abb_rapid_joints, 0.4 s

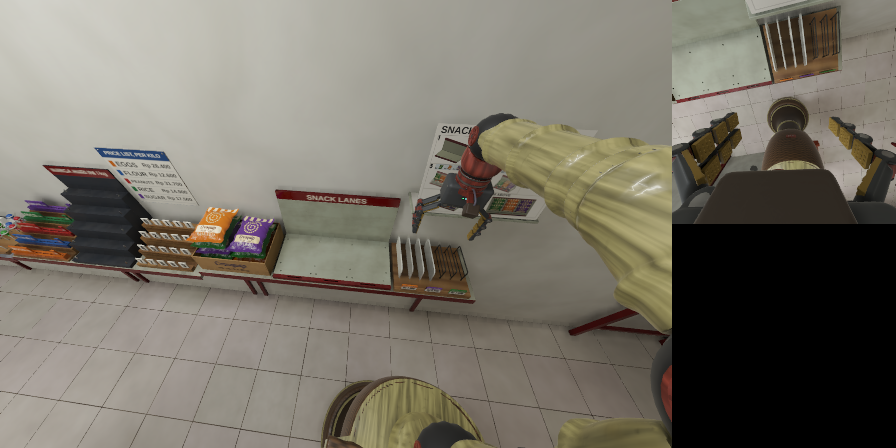R joints -4 -3 11 100 0 72 4, 496 22 1310, 0 1 -100, 0 -100 -1, 132. Torso joints 306. Base. Head 15 49. Camera 49 201 1796, 63 17 -76, 26 -97 -1
MoveAbsJ [-3.6,-3.2,10.9,100.3,0.0,71.9,3.6], vmax, fine, tool0;
g_MoveTo 131.9;
Set_torso [306.4];
Set_base [0.0,0.0,0.0];
Set_head [15.0,49.2];

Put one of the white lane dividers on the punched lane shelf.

MoveAbsJ [-3.7,-3.3,10.8,100.3,-0.1,72.0,3.7], vmax, fine, tool0;
Set_base [11.0,82.0,5.9];
